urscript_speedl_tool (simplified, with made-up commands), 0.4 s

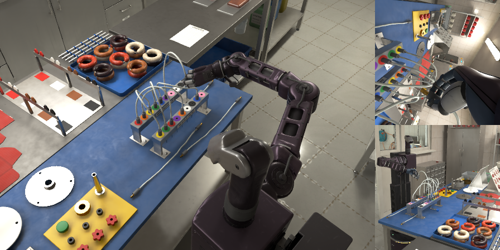R 3 776 957, -68 48 55, -65 -5 -76, 10, tips 14 27 104, 21 50 105, 6 50 105, -9 36 47, -18 35 43. Base. Camera 1077, 0 73 68, 100 0 0

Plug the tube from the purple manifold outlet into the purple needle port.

speedl(in_tool([0.140, 0.030, 0.063, -0.27, -0.35, -0.22]), a=5)
rq_move(255)
set_thumb([0.000, 0.000, 0.000])
set_index([0.000, 0.000, 0.000])
set_middle([0.000, 0.000, 0.000])
set_ring([0.000, 0.000, 0.000])
set_little([0.000, 0.000, 0.000])
set_base([0.000, 0.000, 0.000])
